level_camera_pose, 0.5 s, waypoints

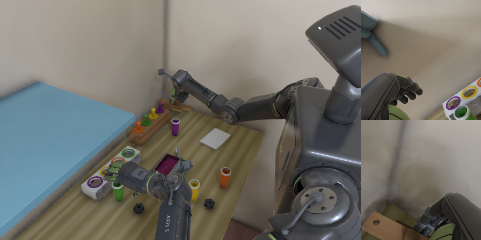R 4 734 1221, -25 96 10, 38 0 92, 11, tips 15 32 125, 21 58 126, 4 59 126, -13 59 121, -28 54 110. L -137 645 575, -44 85 29, 72 53 -45, 82, tips 15 2 125, 21 -95 126, 4 -96 126, -13 -96 122, -27 -94 107. Base. Camera 817, 3 58 82, 100 -5 0
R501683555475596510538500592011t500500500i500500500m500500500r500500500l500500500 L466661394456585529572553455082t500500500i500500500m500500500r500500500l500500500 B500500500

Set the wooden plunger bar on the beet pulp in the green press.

R508663538473596501505501600000t501516495i499490497m500497498r500499500 Lt500501500m500499500r500499500l500498498
